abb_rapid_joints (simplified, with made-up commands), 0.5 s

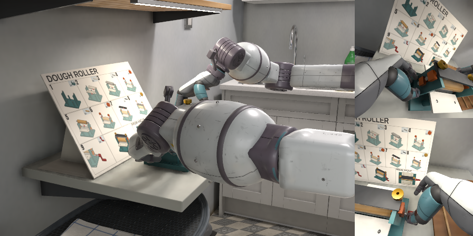R joints 120 24 -73 109 60 -87 99, 729 134 957, -9 41 -91, 97 -16 -17, 44, tips 21 14 153, 21 101 155, 9 55 93. L joints 97 85 -64 107 123 -43 39, 697 369 924, -7 -87 -50, -95 -9 29, 28, tips 22 -34 154, 33 -82 155, 9 -82 154. Torso joints 284. Base. Camera 231 1228 1249, 43 -87 -23, -90 -44 0
T_ROB_R: MoveAbsJ [119.6,24.2,-72.8,108.5,60.3,-86.7,99.1], v10, fine, tool0;
T_ROB_R: g_MoveTo 43.7;
T_ROB_R: Set_thumb [21.4,13.8,153.4];
T_ROB_R: Set_index [21.3,101.3,155.0];
T_ROB_R: Set_middle [8.6,54.5,92.5];
T_ROB_L: MoveAbsJ [96.7,84.9,-63.8,106.6,123.3,-42.8,38.9], v10, fine, tool0;
T_ROB_L: g_MoveTo 27.7;
T_ROB_L: Set_thumb [21.7,-34.0,153.6];
T_ROB_L: Set_index [33.3,-82.2,155.4];
T_ROB_L: Set_middle [8.8,-82.1,154.5];
Set_torso [284.3];
Set_base [0.0,0.0,0.0];

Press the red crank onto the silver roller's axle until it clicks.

T_ROB_R: MoveAbsJ [116.0,29.8,-70.3,113.1,57.4,-79.4,97.4], v50, fine, tool0;
T_ROB_R: g_MoveTo 46.7;
T_ROB_R: Set_thumb [21.4,12.1,153.4];
T_ROB_R: Set_index [21.3,104.3,155.0];
T_ROB_R: Set_middle [8.6,54.6,92.9];
T_ROB_L: MoveAbsJ [96.8,84.9,-63.8,106.9,122.9,-42.8,39.4], v10, fine, tool0;
T_ROB_L: g_MoveTo 28.5;
T_ROB_L: Set_thumb [21.7,-32.9,153.4];
T_ROB_L: Set_index [33.3,-82.2,154.4];
Set_base [0.1,0.0,0.0];
